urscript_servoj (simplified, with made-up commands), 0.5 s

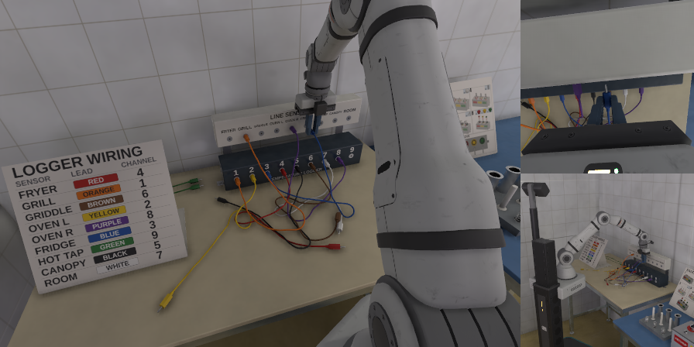R joints 38 42 79 2 52 -15, 581 -401 171, 11 -5 -99, -41 -91 0, 14. Torso joints 561. Base. Camera 70 199 568, 65 -49 -58, -63 -78 -5
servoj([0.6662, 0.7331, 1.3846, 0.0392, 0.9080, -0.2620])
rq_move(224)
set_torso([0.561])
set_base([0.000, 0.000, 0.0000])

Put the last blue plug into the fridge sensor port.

servoj([0.6655, 0.7648, 1.3220, 0.0393, 0.9392, -0.2691])
rq_move(255)
set_base([0.000, 0.000, 0.0002])
